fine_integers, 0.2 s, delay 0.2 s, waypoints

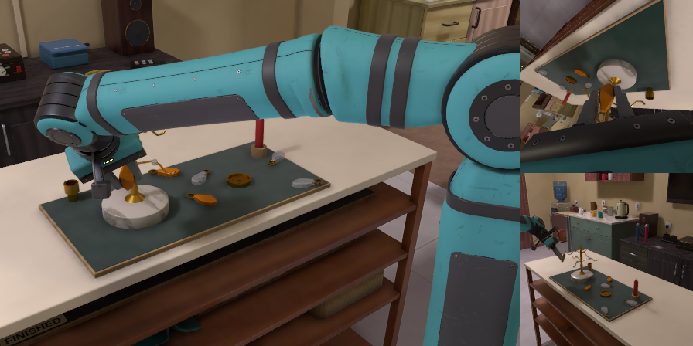R 658 55 150, 28 -55 -79, 51 78 -36, 29. Camera -57 567 615, 56 -69 -47, -77 -64 3
65780,5465,15049,6128,25577,-6859,2876

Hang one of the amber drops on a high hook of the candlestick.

67422,4014,13579,5993,23660,-7657,2469
